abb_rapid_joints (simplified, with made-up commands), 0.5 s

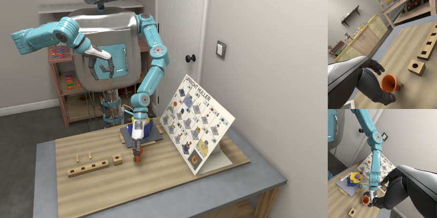R joints 101 27 -77 68 118 -82 -46, 520 -96 450, 0 0 -100, 0 100 0, 25, tips 15 19 124, 15 75 125, 6 43 74. L joints 77 2 -109 48 60 -35 49, 608 3 105, 0 0 -100, -94 34 0, 68, tips 15 -5 124, 24 -88 126, 7 -88 125. Torso joints 414. Base. Camera 1429 -210 881, -77 32 -55, 38 93 1
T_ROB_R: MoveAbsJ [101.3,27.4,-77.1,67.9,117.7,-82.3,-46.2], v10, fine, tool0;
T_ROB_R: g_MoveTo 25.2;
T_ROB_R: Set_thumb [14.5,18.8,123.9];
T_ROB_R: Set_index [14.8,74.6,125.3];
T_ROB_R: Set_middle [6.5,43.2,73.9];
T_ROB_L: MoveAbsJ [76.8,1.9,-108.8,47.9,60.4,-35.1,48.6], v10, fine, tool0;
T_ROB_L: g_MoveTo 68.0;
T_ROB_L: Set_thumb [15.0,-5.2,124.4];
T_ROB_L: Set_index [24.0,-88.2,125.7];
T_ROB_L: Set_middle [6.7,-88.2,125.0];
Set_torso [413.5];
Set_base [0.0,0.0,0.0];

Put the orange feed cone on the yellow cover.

T_ROB_R: Set_thumb [14.6,18.7,123.9];
T_ROB_R: Set_index [14.8,75.1,125.3];
T_ROB_R: Set_middle [6.5,43.3,74.1];
T_ROB_L: MoveAbsJ [74.1,-0.4,-108.4,42.2,61.4,-32.9,45.6], v50, fine, tool0;
T_ROB_L: g_MoveTo 58.6;
T_ROB_L: Set_thumb [15.1,-9.8,124.4];
T_ROB_L: Set_index [23.9,-85.1,125.7];
T_ROB_L: Set_middle [6.6,-84.8,125.1];
Set_base [-0.2,-0.1,0.0];
